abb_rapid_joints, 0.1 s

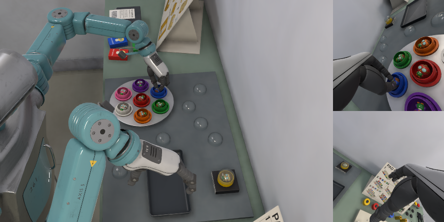R joints 127 27 -56 83 73 -115 48, 541 -171 1231, 0 0 -100, 100 0 0, 96, tips 15 -12 123, 21 106 124, 4 106 125. L joints 109 91 -95 104 106 -57 -27, 482 434 904, 0 0 -100, -82 58 0, 0, tips 15 -36 124, 16 -57 125, 7 -44 74. Torso joints 197. Base. Camera 581 -563 1896, -5 66 -75, 100 6 0
T_ROB_R: MoveAbsJ [127.2,27.4,-56.2,82.7,73.4,-115.1,48.1], vmax, fine, tool0;
T_ROB_R: g_MoveTo 96.0;
T_ROB_R: Set_thumb [15.0,-12.0,123.1];
T_ROB_R: Set_index [21.2,105.6,124.3];
T_ROB_R: Set_middle [4.0,106.3,125.3];
T_ROB_L: MoveAbsJ [108.8,90.6,-94.7,103.7,105.9,-56.9,-26.5], vmax, fine, tool0;
T_ROB_L: g_MoveTo 0.0;
T_ROB_L: Set_thumb [14.8,-35.8,124.0];
T_ROB_L: Set_index [15.9,-57.4,125.2];
T_ROB_L: Set_middle [6.5,-43.7,74.3];
Set_torso [197.2];
Set_base [0.0,0.0,0.0];

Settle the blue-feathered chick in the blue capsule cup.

T_ROB_L: MoveAbsJ [108.9,90.5,-94.4,103.7,106.0,-57.2,-26.5], vmax, fine, tool0;
T_ROB_L: g_MoveTo 0.3;
T_ROB_L: Set_thumb [14.6,-36.6,123.9];
T_ROB_L: Set_index [15.5,-56.5,125.2];
Set_base [0.0,0.2,0.0];
